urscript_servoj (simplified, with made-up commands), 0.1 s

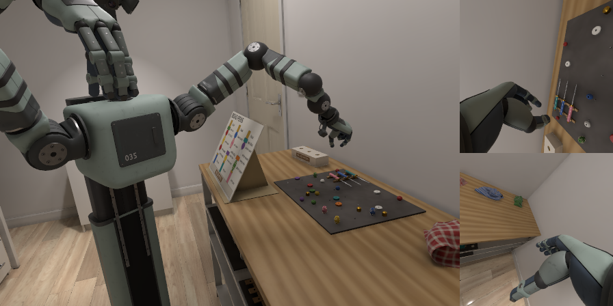R joints 158 27 53 78 75 -32 -44, 516 -220 467, 0 0 -100, 100 0 0, 81, tips 13 -10 103, 18 89 104, 3 90 105, -11 90 102. L joints 150 48 4 95 68 9 -28, 407 585 178, -40 30 -87, -69 -73 6, 10, tips 12 -23 104, 13 -55 105, 5 -36 63, -8 -34 56. Torso joints 730. Base. Camera 886 -377 482, -70 65 -28, 70 71 -9
right: servoj([2.7659, 0.4633, 0.9244, 1.3557, 1.3083, -0.5532, -0.7643])
right: rq_move(0)
right: set_thumb([0.013, -0.010, 0.103])
right: set_index([0.018, 0.089, 0.104])
right: set_middle([0.003, 0.090, 0.105])
right: set_ring([-0.011, 0.090, 0.102])
left: servoj([2.6136, 0.8356, 0.0724, 1.6574, 1.1814, 0.1489, -0.4909])
left: rq_move(222)
left: set_thumb([0.012, -0.023, 0.104])
left: set_index([0.013, -0.055, 0.105])
left: set_middle([0.005, -0.036, 0.063])
left: set_ring([-0.008, -0.034, 0.056])
set_torso([0.730])
set_base([0.000, 0.000, 0.0000])

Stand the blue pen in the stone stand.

left: servoj([2.4546, 0.8479, 0.0421, 1.5174, 1.1304, 0.1757, -0.4802])
left: set_index([0.012, -0.056, 0.105])
set_base([0.000, 0.000, -0.0003])
